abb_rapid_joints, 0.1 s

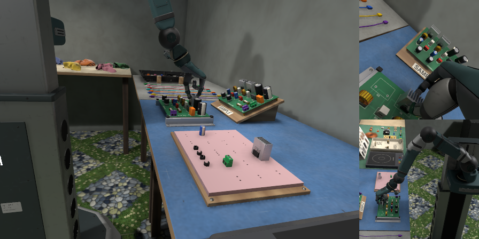R joints 90 51 108 -16 1, 76 -564 868, 1 0 -100, -2 -100 0, 7, tips 15 31 124, 16 62 125, 6 44 63. Torso joints 725. Base. Camera -696 -303 1044, 91 -25 -33, -24 -97 8
MoveAbsJ [90.0,50.8,108.0,-16.0,1.4], vmax, fine, tool0;
g_MoveTo 6.9;
Set_thumb [15.1,31.5,124.2];
Set_index [15.6,62.4,125.0];
Set_middle [6.5,44.4,62.7];
Set_torso [724.6];
Set_base [0.0,0.0,0.0];

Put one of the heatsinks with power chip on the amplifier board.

MoveAbsJ [90.0,51.2,107.9,-16.1,1.4], vmax, fine, tool0;
g_MoveTo 0.0;
Set_thumb [16.1,40.5,121.2];
Set_index [16.6,54.4,123.0];
Set_middle [6.4,44.4,63.5];
Set_base [0.2,0.0,0.0];
